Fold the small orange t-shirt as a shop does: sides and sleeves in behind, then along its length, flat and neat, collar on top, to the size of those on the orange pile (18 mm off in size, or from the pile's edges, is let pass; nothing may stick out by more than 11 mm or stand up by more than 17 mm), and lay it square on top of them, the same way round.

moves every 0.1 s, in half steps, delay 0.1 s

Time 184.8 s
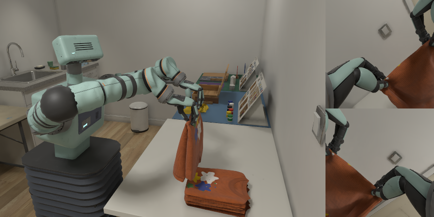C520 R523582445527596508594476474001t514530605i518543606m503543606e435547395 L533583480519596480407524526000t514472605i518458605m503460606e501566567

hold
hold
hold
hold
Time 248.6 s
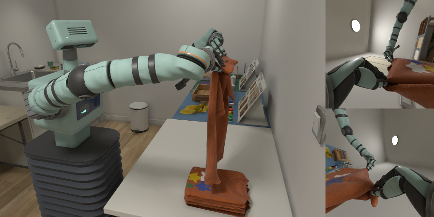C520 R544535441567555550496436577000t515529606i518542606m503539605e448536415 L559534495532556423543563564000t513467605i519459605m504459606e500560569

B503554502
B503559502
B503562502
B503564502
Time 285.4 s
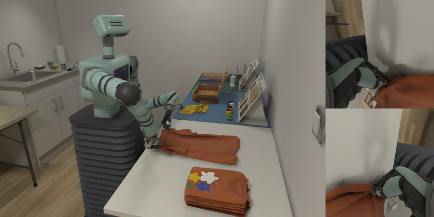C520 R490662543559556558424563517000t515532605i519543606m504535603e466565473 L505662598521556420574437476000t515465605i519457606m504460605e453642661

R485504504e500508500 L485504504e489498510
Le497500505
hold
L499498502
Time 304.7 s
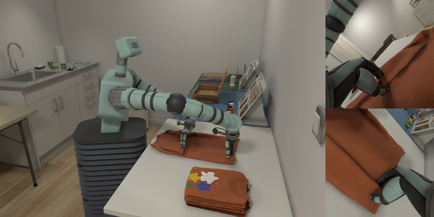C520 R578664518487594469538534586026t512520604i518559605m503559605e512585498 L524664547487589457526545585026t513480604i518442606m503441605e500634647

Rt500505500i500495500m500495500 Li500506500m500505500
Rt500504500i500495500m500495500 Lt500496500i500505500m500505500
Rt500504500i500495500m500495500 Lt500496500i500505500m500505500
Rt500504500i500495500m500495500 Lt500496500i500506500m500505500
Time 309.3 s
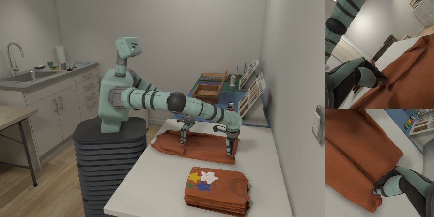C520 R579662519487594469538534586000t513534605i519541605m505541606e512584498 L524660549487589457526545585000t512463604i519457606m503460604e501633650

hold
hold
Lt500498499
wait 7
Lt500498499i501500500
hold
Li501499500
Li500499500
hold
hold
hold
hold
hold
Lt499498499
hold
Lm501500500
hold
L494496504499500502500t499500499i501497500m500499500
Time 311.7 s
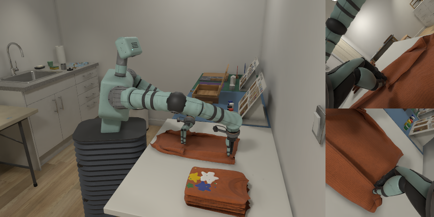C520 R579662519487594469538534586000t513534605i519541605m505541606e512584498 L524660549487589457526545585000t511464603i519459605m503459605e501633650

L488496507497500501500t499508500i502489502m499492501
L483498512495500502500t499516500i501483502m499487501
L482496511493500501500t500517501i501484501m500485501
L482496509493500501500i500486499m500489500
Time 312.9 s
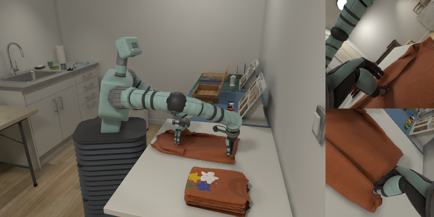C520 R579662519487594469538534586000t513534605i519541605m505541606e512584498 L517663552483584448525555580027t512481604i518440606m503441605e496641655

L493504492
L493500492t500499500
L493498492
L493498490
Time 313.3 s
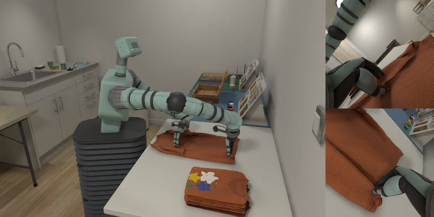C520 R579662519487594469538534586000t513534605i519541605m505541606e512584498 L515664550483584448525554580026t513480605i518441606m503441605e495642653

L493498490
L495498491
L496498494
L496498494
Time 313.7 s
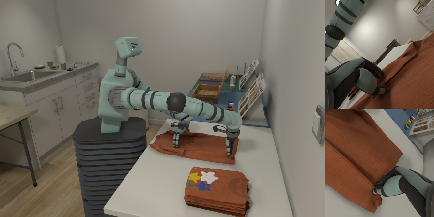C520 R579662519487594469538534586000t513534605i519541605m505541606e512584498 L515664547483584448525554580025t513479604i518441606m503441605e495642651

L497496492
L496496494t500501500
hold
hold
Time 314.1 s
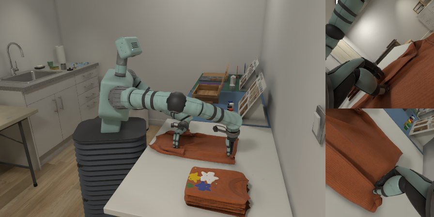C520 R579662519487594469538534586000t513534605i519541605m505541606e512584499 L514664546483584448525554580025t513480604i518441606m503441605e495642650

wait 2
L499498506
L502498510t501501500
L500496513
L500496513
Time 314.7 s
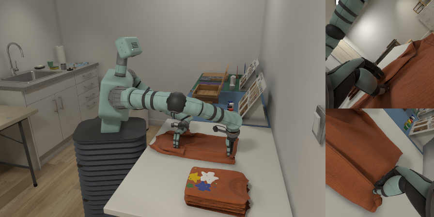C520 R579662519487594469538534586000t513534605i519541605m505541606e512584498 L515664547483584448525554580025t513479604i518441606m503441605e495642651

L500498513t500502500
L501498512
L500496509
L499494506
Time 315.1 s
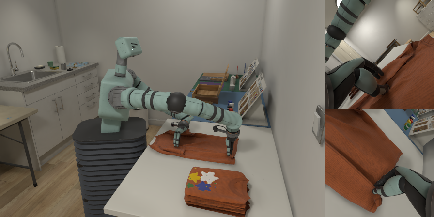C520 R579662519487594469538534586000t513534605i519541605m505541606e512584498 L515664549483584448525554580026t513480604i518441606m503441605e495642653

L498492504
L496492503t499500501
hold
L497494501t500499500
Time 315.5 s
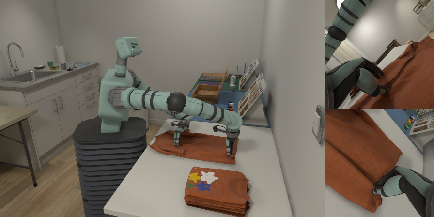C520 R579662519487594469538534586000t513534605i519541605m505541606e512584498 L516663550483584448525554580027t513481605i518441606m503441605e495642653

Lm501500500
hold
hold
L498498499506500496500
L498500499513500495500
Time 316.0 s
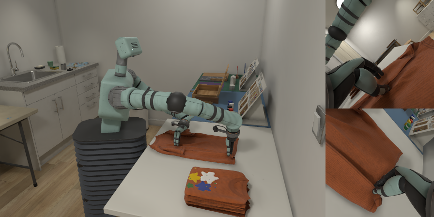C520 R579662519487594469538534586000t513534605i519541605m505541606e512584498 L516663550483584448525554580026t513480604i518441606m504441605e495642653

L499500497518500495500e525468494
L498500495521500492500
L498500495522498490500
L498498495524498491500
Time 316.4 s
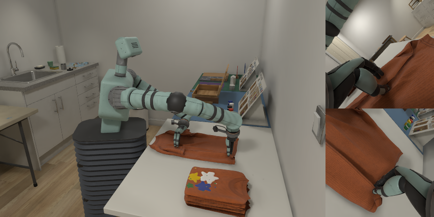C520 R579662519487594469538534586000t513534605i519541605m505541606e512584498 L516664549487591460527542586026t513480604i518441606m504441605e500635652

L498498495524500491500
L498500495521500492500
L498500495519500493500
L499498497516500494500
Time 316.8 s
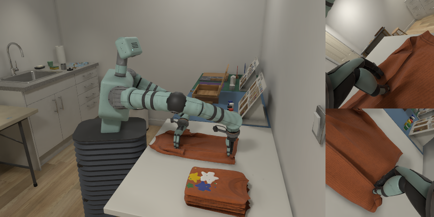C520 R579662519487594469538534586000t513534605i519541605m505541606e512584498 L516665548493597476528525593026t513480604i518441606m504441605e504627648

L498498499
hold
hold
hold
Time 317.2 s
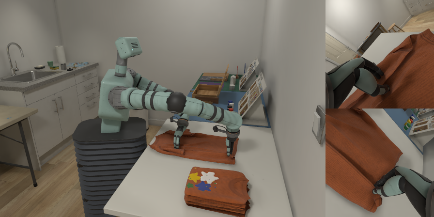C520 R579662519487594469538534586000t513534605i519541605m505541606e512584498 L516666547495598483529518594026t513480604i518441606m504441605e506624646

hold
Li500502500
Lt500495500i500506500m500505500
Li500506500
Lt500495500i500506500m500505500
Lt500496500i500506500m500505500
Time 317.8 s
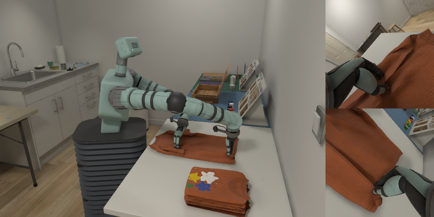C520 R579662519487594469538534586000t513534605i519541605m505541606e512584498 L516666547495598483529518594019t513477604i518446606m504445605e506624646

Lt500496500i500506500m500505500
Lt500496500i500507500m500505500
Lt500496500i500507500m500505500
Lt500495500i500507499m500505500
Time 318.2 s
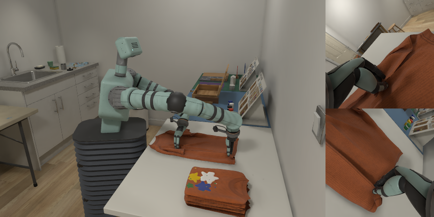C520 R579662519487594469538534586000t513534605i519541605m505541606e512584498 L516666547495598483529518594008t513472605i518453606m504451605e506624646

Lt500495500i500507498m500505500
Lt500495500m500506500
Lt500493499m500506499
Lt500497499m500506499
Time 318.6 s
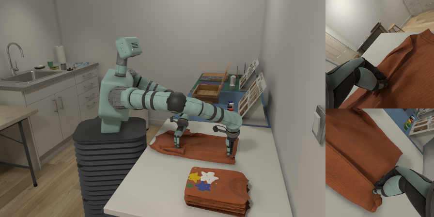C520 R579662519487594469538534586000t513534605i519541605m505541606e512584498 L516666547495598483529518594001t513470605i518458606m504456606e506624646

Lt501484495i498510496m500505497
Lt502473489i497517492m500508495
Lt504466483i496522488m501510493
hold
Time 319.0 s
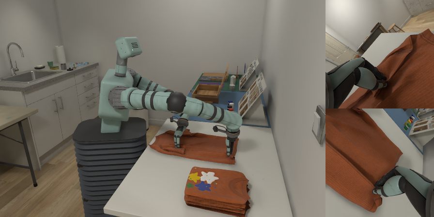C520 R579662519487594469538534586000t513534605i519541605m505541606e512584498 L516665547495598483529518594000t511469605i518459605m503459605e506624646

hold
Lt506468484
hold
hold
Lm503510495
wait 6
R498492504 L498484508499496502500
R498490504 L499470513497492501500
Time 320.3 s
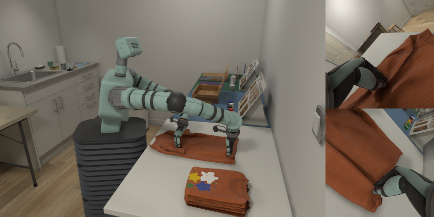C520 R579662519487594469538534586000t513534605i519541605m505541606e512584498 L516665548495598483528518594000t510467605i518461605m502460605e506624646

R500490504 L498466514496490500500
R500492504499498502500 L497468516493490501500
R499492506 L497470521493488501500
R501492507 L496472522495488502500
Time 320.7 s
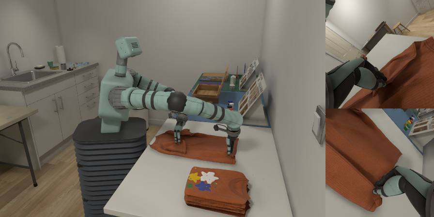C520 R580661520486594469537534587000t513534605i519541605m505541606e513584499 L516659551496598479521522595000t510467605i518461605m502460605e507622651

R501492507 L496478522495488502500
R501494507 L497484525495486502500
R503496508 L495490531493482501500
R502496510 L493492534493480501500
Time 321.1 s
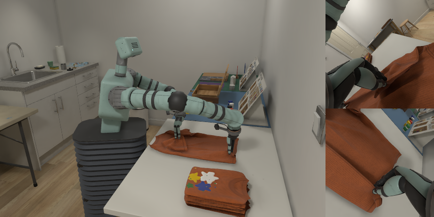C520 R581660521486594469537534587000t513534605i519541605m505541606e514584500 L516655556497597474510526596000t511467605i518460605m502460605e507622659

R503496512498500499500 L491494538494480499500
R503496512 L489494537494480499500
R503496512 L489494537493480501500
R503496512 L489496537493480501500
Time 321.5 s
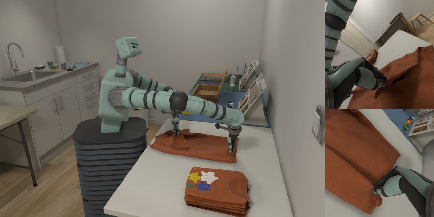C520 R582660523486594468537535586000t513534605i519541605m505541606e515584502 L514654563502595469495531595000t511467605i518460605m502460605e505625670

R503496512 L491500533494480499500
R502498510 L493504530492480498500
R501500507 L492508527492482498500
R501502507 L491514524493484497500
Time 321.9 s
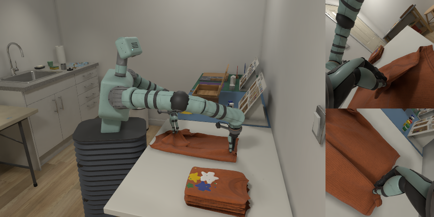C520 R583660526486594468537535586000t513534605i519541605m505541606e516585504 L513655570507593464481537591000t511467605i518460605m502460605e498632678

R502504510 L492518523493484497500
R501504507 L492518521492486498500
R498500504 L494510513496492500500
R496498503
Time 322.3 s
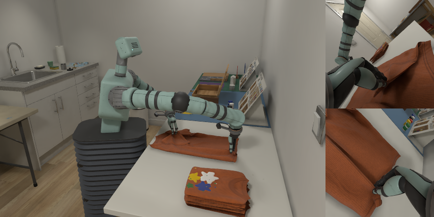C520 R584662527486594468537535586000t513534605i519541605m505541606e517586506 L512659575513591460472542586000t511467605i518460605m502460605e489641683

L497498501
hold
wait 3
R497498501 L492500498498494499500
R499498502497500501500 L489502495496488498500
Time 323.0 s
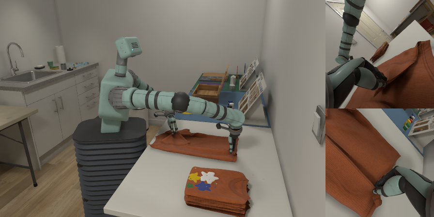C520 R584662527487594468537535586000t513534605i519541605m505541606e517586506 L512659575513591460471542586000t511467605i518460605m502460605e488642683

R499500502495500502500 L487504494495484497500
R499500502494502504500 L486506493495484496500
R497500501494502504500 L486508493495484496500
R497502501493500501500 L487508494495484497500
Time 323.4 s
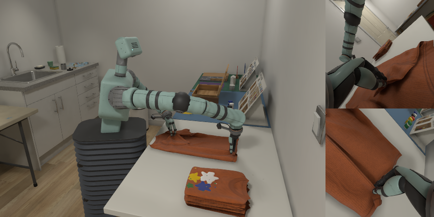C520 R584663527485593465536538585000t513535605i519541605m505541606e518587508 L510660573519589459463545581000t511467605i518460605m502460605e481650680

R499502502493500501500 L489508495495486497500t506468484
R498502504492500503500 L491510496496488498500
R498504504491500505500 L491510496496490498500
R499502502492500503500 L493508497497492496500
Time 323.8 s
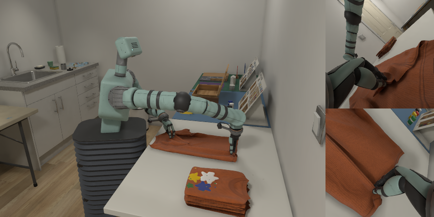C520 R585664527483590461536543583000t513535605i519541605m505541606e519588511 L508663572525588459455548575000t511467605i519460605m502460605e472658676

R499500502 L494504499
L496498500498498499500
hold
R495496502
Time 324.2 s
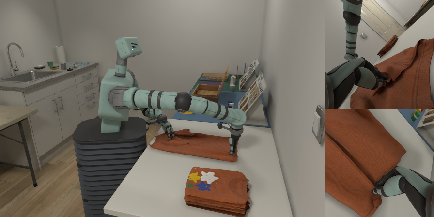C520 R585665527482589457535546581000t513535605i519541605m505541606e520589514 L507664571527587458453550573000t511466605i519460605m502460605e468661675

L499498502
hold
hold
R497496501 L501498503504506502500
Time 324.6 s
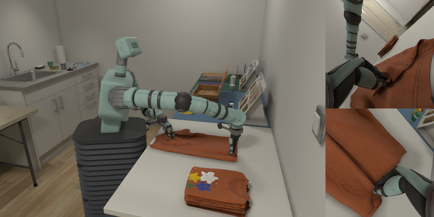C520 R585665527482589457535546581000t513535605i519541605m505541606e520589513 L507664571528586458453550573000t511466605i519460605m502460605e467661675

L506496505505512503500
L512496508507516503500m503510494
L513496510509518504500
L513494510511520505500
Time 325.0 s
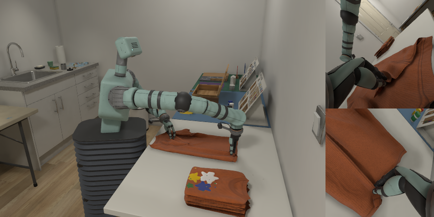C520 R585665527482589457535546581000t513535605i519541605m505541606e520589513 L509664572522589460459546579000t511466605i519460605m502460605e474656677

L513494510511520505500
L509494509509516504500
L507494508507512503500
L505496504504508502500
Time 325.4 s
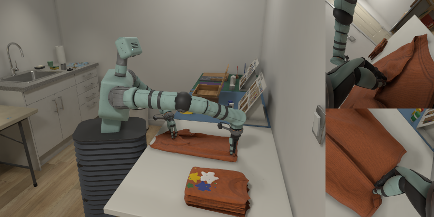C520 R585665527482589457535546581000t513535605i519541605m505541606e520589513 L512664574513592464469538587000t511466605i519460605m502460605e486645681

hold
L497496501
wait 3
Rt503529486i496481490m500491495 Lt505472486i496518490m502508495
Rt502514493i498494497m499499497 Lt504485494i499504498m501500498
Rt500497498i499507499m499509499 Lt502502499i500492500m501491500
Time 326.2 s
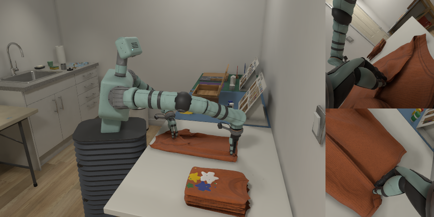C520 R585665527482589457535546581000t513535605i519541605m505541606e520589513 L512664575512593465471537588000t511466605i519460605m502460605e488642682

Rt500490500i500512501m499512500 Lt502509499i500487501m501489500
Rt501489500i500513500m499512501 Lt502511500i499485501m501489500
Ri500508500 Li499491500m501493500
Rt500497500m500502500 Lt500503500i499498499m501498500
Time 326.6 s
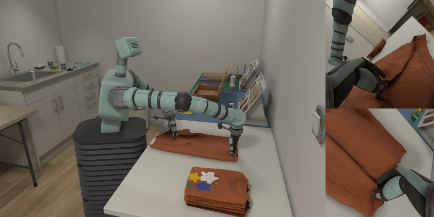C520 R585665527482589457535546581012t513528605i518552606m504552605e520589513 L512664575512593465471537588011t513472604i519448606m503449605e488642682

hold
Rm500499500
Rm500499500
Ri499501501
Ri499500501
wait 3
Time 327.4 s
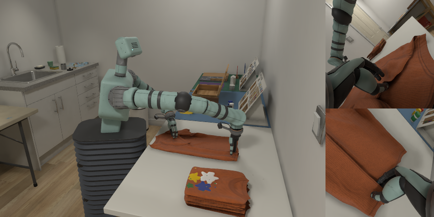C520 R585665527482589457535546581016t513524605i517553606m503554605e520589513 L512664575512593465471537588016t513475604i518446605m504446605e488642682

R503490517i501501500 L495490520t500504500i500496500m500496500
R508482530 L495482535t500505500m500495500
R502472523506506496500 L499476535505502503500
R495466506515512492500 L506470525512506503500
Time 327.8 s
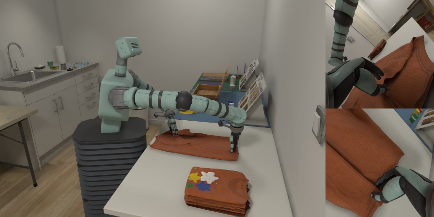C520 R586663531482589458536546581017t513524605i518554606m503554605e521588516 L512662579512593465471537588024t513479604i518443605m504443605e488641686

R490460493521516488500i500499500 L509462518515508505500
R486454487522518486500 L511458514517508506500
R484452488524518487500 L511458514517510506500
R483456490524516487500 L512460517515510505500
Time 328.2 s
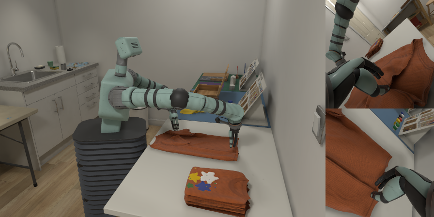C520 R585654530486596474550529582016t513524605i518553606m503554605e516582505 L514654584506597476475525594026t513480604i518442605m504442605e496628688

R482464487519516487500e463482452 L515466520512506503500
R479468484514516489500e464480459 L515470520508504502500
R474472481512516488500 L514472522
R471472477512516488500 L513474524504502500500
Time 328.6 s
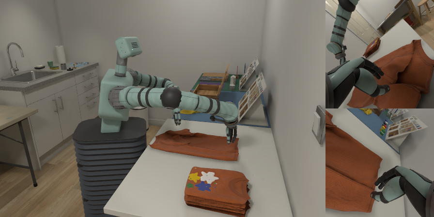C520 R581647527493599489562513578016t513524605i518553606m503554605e507577493 L517647588503599484479517596026t513480604i518442605m504442605e501616689

R466472473512516488500 L514476522504502500500
R463474470510516489500 L514476522502502501500
R462478464510516489500 L516478523502502501500
R459480461511514490500 L514480522504502502500
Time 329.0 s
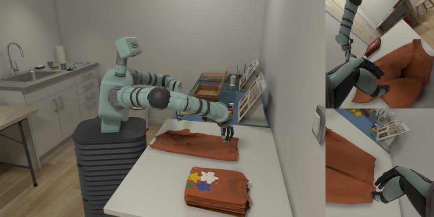C520 R574642520502600498572500570016t513524605i518553606m503554605e495573482 L521642593503599486480514597026t513480604i518442605m504442605e501610693

R457480460511514490500 L515482520
R455482459510514489500 L515482520503502499500
R454484456510514489500 L515486520504502500500
R454488456509512491500 L513488519
